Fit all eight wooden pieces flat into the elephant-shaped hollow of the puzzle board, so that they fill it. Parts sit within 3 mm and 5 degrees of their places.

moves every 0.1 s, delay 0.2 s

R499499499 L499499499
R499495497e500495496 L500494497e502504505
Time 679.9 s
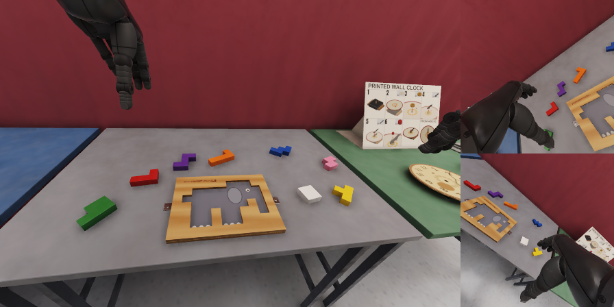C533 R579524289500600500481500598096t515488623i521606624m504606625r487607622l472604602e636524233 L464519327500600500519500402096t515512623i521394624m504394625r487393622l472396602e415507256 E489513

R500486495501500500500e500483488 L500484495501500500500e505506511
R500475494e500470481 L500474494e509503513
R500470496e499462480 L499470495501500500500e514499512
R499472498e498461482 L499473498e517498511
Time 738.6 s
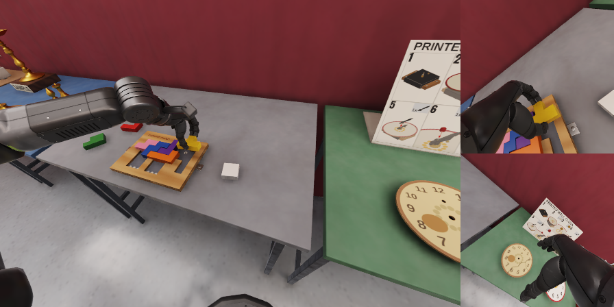C547 R604525264500600500528500596096t515488623i521606624m504606625r487607622l472604602e624516178 L460590355502600499470500404044t515485625i524426625m507426625r490457556l478459551e385540288 E517533

L496508501500502501500
L499506499
L500503499
L500501499
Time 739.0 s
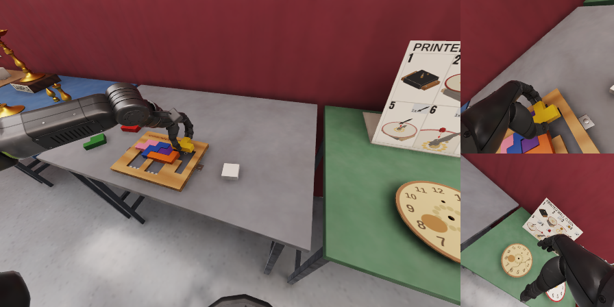C547 R604526264500600500528500596096t515488623i521606624m504606625r487607622l472604602e624516178 L456594357501600499466500406044t515485625i524426625m507426625r490457556l478459551e384542287 E517533

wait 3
L500499499
L500500500500499500500
L500502500
L500504500
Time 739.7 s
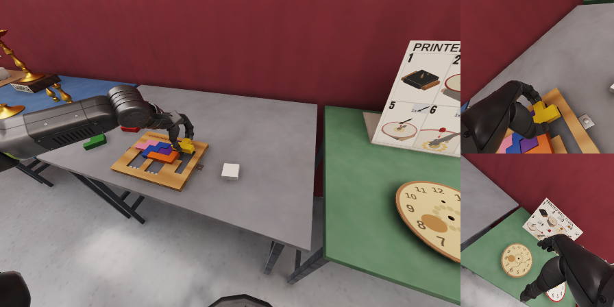C547 R604525264500600500528500596096t515488623i521606624m504606625r487607622l472604602e624516178 L457595357501600499466500406044t515485625i524426625m507426625r490457556l478459551e384542287 E517533

L500505499
L499505499
L498504500
L498504500
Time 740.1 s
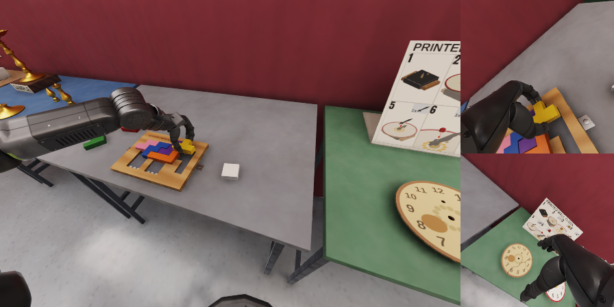C547 R604525264500600500528500596096t515488623i521606624m504606625r487607622l472604602e624516178 L457597357501600499467500406044t515485625i524426625m507426625r490457556l478459551e384542287 E517533

L499505499
L500505499
L500505499
L500503500
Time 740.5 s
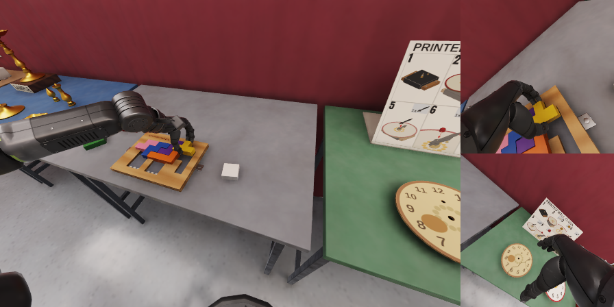C547 R604525264500600500528500596096t515488623i521606624m504606625r487607622l472604602e624516178 L456600357501600499467500406044t515485625i524426625m507426625r490457556l478459551e384543287 E517533

hold
hold
Li500508499m499509498
hold
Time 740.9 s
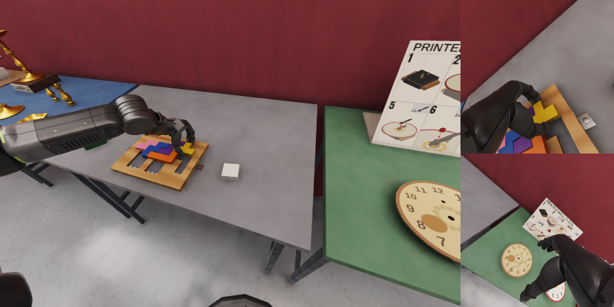C547 R604525264500600500528500596096t515488623i521606624m504606625r487607622l472604602e624516178 L456601357501600499467500406044t515485625i524426626m506426625r490457556l478459551e384543288 E517533

hold
Lt500491499i500504499m500504499
Lt500501500i499500500m501500500
Li500499500m500499500
Lt500501500i500498500m500498500
Lt500501500i500498500m500498500
Lt500502500i500497500m500497500
Lt500506500i500492500m500492500r500502504l500501502
Lt500504500i500493500r500501503l500502505
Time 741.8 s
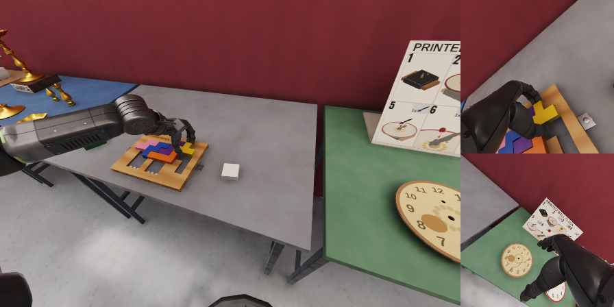C547 R604525264500600500528500596096t515488623i521606624m504606625r487607622l472604602e624516178 L456601357501600499467500406049t515488625i524423626m506423626r490457556l478459551e384543288 E517533

Lt500501500r500502506
Lr500501504
Lr500500504l501500502
Lr500500502
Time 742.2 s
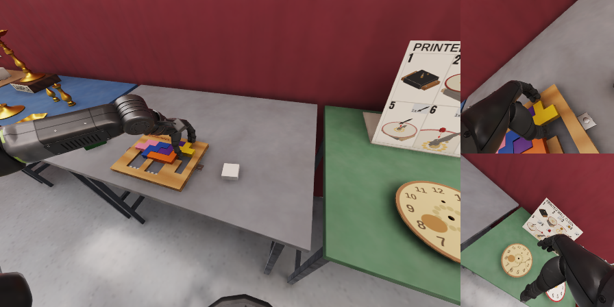C547 R604525264500600500528500596096t515488623i521606624m504606625r487607622l472604602e624516178 L456601357501600499467500406060t515491625i524416626m506416626r490459561l478461556e384543288 E517533

Lr500500502l500500502
Lr500500502l500500502
Lr500500502
L499497499t500498500i500502500m500503500r500501501
L498487500t500492500i500508500m500509500r500501501
L493477502t500499500i499500500m500501500
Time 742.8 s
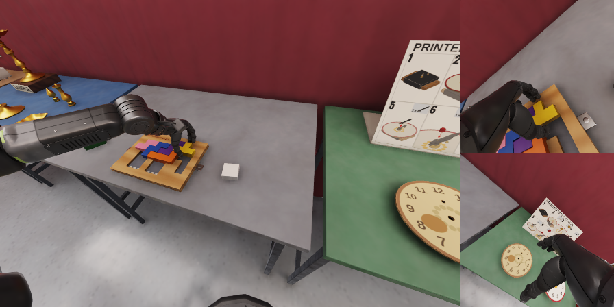C547 R604525264500600500528500596096t515488623i521606624m504606625r487607622l472604602e624516178 L456601357501600499467500406060t515491625i524416626m506416626r490459566l478461559e384543287 E517533

L476476512500498500500t501494499i500503499m500503499r500500499
L457481522t500499500i500503500m500503500r499500500
L445489529500497500500t500496500i500505500m500505500r499500500e491501489
L442495530500497500500t500496500i500505500m500505500r500500501e494501492
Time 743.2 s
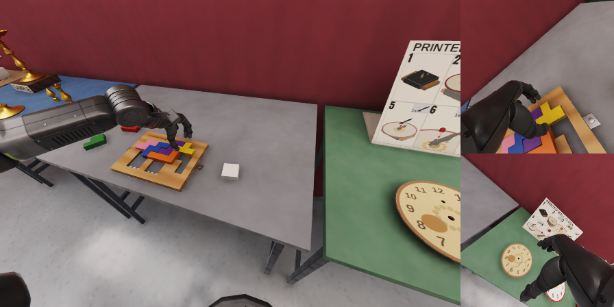C547 R604526264500600500528500596096t515488623i521606624m504606625r487607622l472604602e624516178 L450594361501600499468500405049t515485624i524421625m506421625r490460566l478461559e382543285 E517533

L442499530500497501500t500499500i500501500m500501500e497502496
L443498529501497501500t500494499i500503500m500504499r500500499e499502499
L443499529501497500500t500499500i500501500m500501500r500500499e501501502
L443499530501497500500t500496500i500503500m500503500
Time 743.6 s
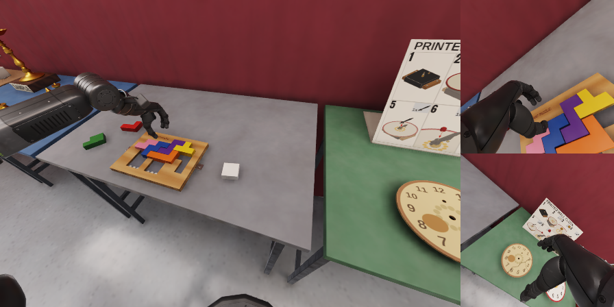C547 R604525264500600500528500596096t515488623i521606624m504606625r487607622l472604602e624516178 L427592373501600499471499404042t515482624i524425625m506426625r490460566l478461559e380543282 E517533

L443499530501497501500t500501500i500501500m500499500r500500501
L444499530501497501500i500499500m500499500
L447502527t500501500i500499500
L453505524501498501500
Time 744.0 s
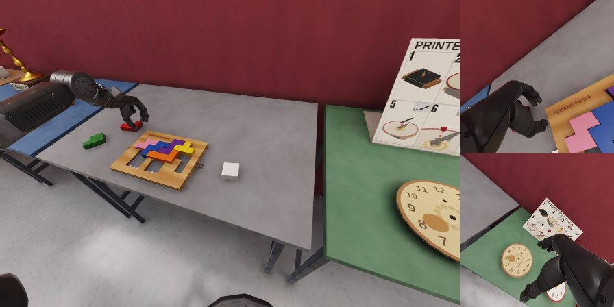C547 R603525264500600500528500596096t515488623i521606624m504606625r487607622l472604602e624516177 L404591385501600499475500403037t515479624i524427625m506427625r490460566l478461559e383543286 E517533

L466508517501498501500
L480510509500498501500
L492509503
L498506501
